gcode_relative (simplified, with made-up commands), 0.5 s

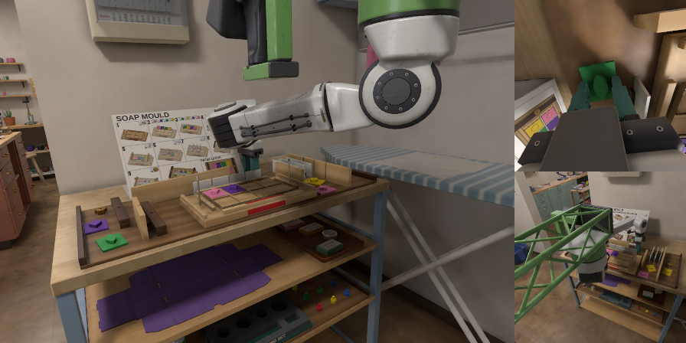R 937 12 873, 0 0 -100, -98 -19 0, 35. Base. Camera -27 427 1162, 88 -40 -26, -43 -90 -5

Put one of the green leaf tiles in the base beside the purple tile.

G91 G1 X-0.1 Y0.0 Z-4.4 A0.0 B0.0 C0.0 S0.4
